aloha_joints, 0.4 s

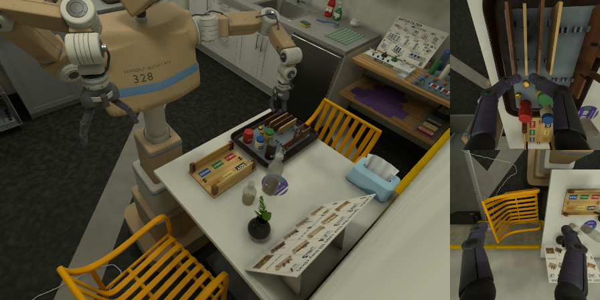R joints 157 28 -132 107 -73 52 65, 336 -277 1406, 0 0 -100, 0 100 0, 126, tips 0 -74 146, 0 74 147. L joints 98 80 -121 95 -67 0 -73, 276 543 1069, -1 -2 -100, 100 5 -2, 13, tips 0 15 146, 0 -14 146. Torso joints 747. Base. Camera 971 -417 1947, -51 47 -72, 62 78 6
[1.705, 1.401, -2.112, 1.654, -1.171, 0.006, -1.271, 0.10, 0.000, 0.015, 0.146, 0.000, -0.014, 0.146, 2.736, 0.496, -2.302, 1.865, -1.271, 0.909, 1.129, 1.00, 0.000, -0.074, 0.146, 0.000, 0.074, 0.147, 0.747, 0.000, 0.000, 0.000]

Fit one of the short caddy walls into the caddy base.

[1.623, 1.394, -2.133, 1.458, -1.060, 0.068, -1.445, 0.10, 0.000, 0.015, 0.146, 0.000, -0.015, 0.146, 2.736, 0.497, -2.303, 1.865, -1.271, 0.908, 1.127, 1.00, 0.000, -0.074, 0.146, 0.000, 0.074, 0.147, 0.747, 0.000, 0.000, 0.000]
